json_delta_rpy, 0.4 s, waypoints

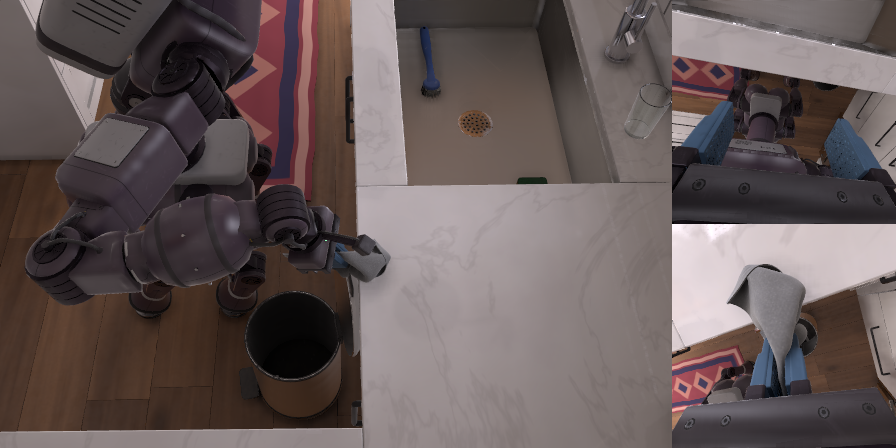R 463 -539 981, 43 7 -90, -17 -97 -16, 7. L 553 -41 1189, 0 0 -100, 0 -100 0, 94. Camera 473 -1083 1971, -1 52 -85, 100 -1 -1

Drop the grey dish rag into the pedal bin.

{"right": {"position": {"x": -73.5, "y": 18.2, "z": -123.0}, "rotation": {"roll": 6.4, "pitch": 0.1, "yaw": -4.0}}, "left": {"position": {"x": 0.0, "y": -0.1, "z": 0.0}}}
